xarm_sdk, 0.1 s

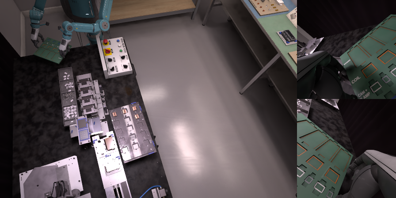R 504 -257 357, 1 7 -100, 96 -29 -1, 36, tips 9 12 124, 13 83 125, 6 43 73. L 562 -38 357, -3 -6 -100, -97 23 1, 34, tips 10 -14 124, 13 -82 125, 6 -44 73. Base. Camera 1518 650 1634, -45 1 -89, -11 99 6
right.set_servo_cartesian([503.6, -257.5, 357.2, -179.2, -3.8, 73.1])
right.set_gripper_position(321)
right.move_thumb(9.0, 11.9, 123.7)
right.move_index(12.8, 82.9, 124.8)
right.move_middle(6.1, 43.4, 73.2)
left.set_servo_cartesian([562.3, -38.1, 356.9, 179.4, -3.9, -103.3])
left.set_gripper_position(302)
left.move_thumb(9.9, -13.9, 123.8)
left.move_index(12.8, -82.3, 125.1)
left.move_middle(6.1, -43.8, 73.2)
base.move(0.0, 0.0, 0.0)

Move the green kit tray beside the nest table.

right.set_servo_cartesian([503.8, -250.4, 360.0, -179.4, -4.4, 73.7])
right.set_gripper_position(331)
right.move_thumb(15.5, 10.8, 124.7)
right.move_index(15.2, 83.4, 125.1)
right.move_middle(6.1, 43.4, 72.9)
left.set_servo_cartesian([558.4, -44.4, 360.0, 179.7, -4.6, -104.2])
left.set_gripper_position(334)
left.move_thumb(15.1, -11.6, 124.7)
left.move_index(14.9, -83.4, 125.3)
left.move_middle(6.1, -43.8, 72.9)
base.move(-26.1, 44.6, -1.8)
